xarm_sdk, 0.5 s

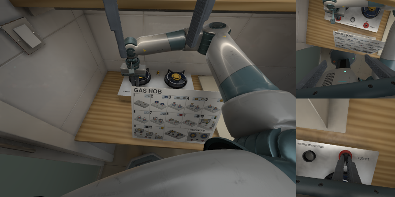R 567 -66 109, 0 1 -100, 37 93 1, 11. L 309 -95 495, -1 -1 -100, 0 -100 1, 128. Base. Camera 127 -21 583, 57 -16 -80, -27 -96 0
right.set_servo_cartesian([566.6, -65.9, 109.1, 179.7, -0.2, 158.3])
right.set_gripper_position(71)
left.set_servo_cartesian([309.5, -94.9, 495.1, 179.7, 0.3, 0.0])
left.set_gripper_position(850)
base.move(0.0, 0.0, 0.0)

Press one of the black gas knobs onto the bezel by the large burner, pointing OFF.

right.set_servo_cartesian([566.0, -66.1, 88.2, 179.7, -0.3, 158.3])
right.set_gripper_position(0)
left.set_servo_cartesian([309.0, -94.7, 495.2, 179.7, 0.2, 0.0])
base.move(-0.1, -0.1, 0.0)
